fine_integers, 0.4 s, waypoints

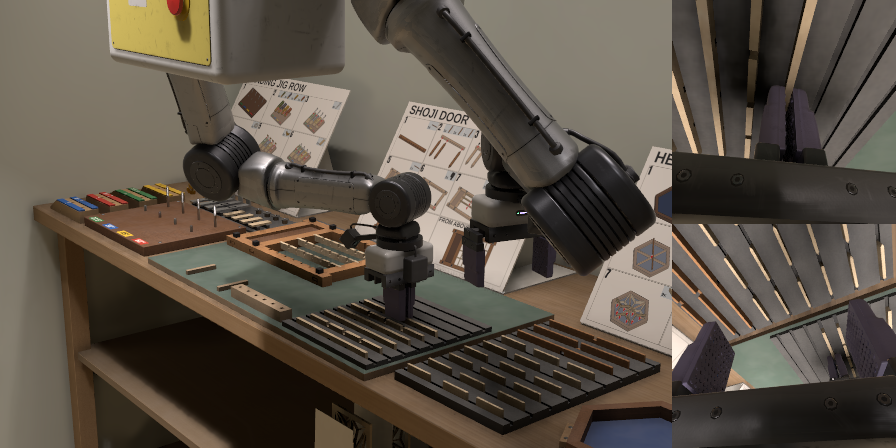R 304 -220 153, 0 0 -100, -96 26 0, 94. L 291 -8 37, 0 0 -100, 100 0 0, 4. Base. Camera -652 -1125 581, 57 78 -27, 80 -59 -1
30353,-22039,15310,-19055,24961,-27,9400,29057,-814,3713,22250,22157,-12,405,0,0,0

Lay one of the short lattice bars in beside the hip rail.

30352,-22038,15313,-19083,24835,-20,9400,29378,367,6957,22274,22175,-168,0,-2,-1,-3
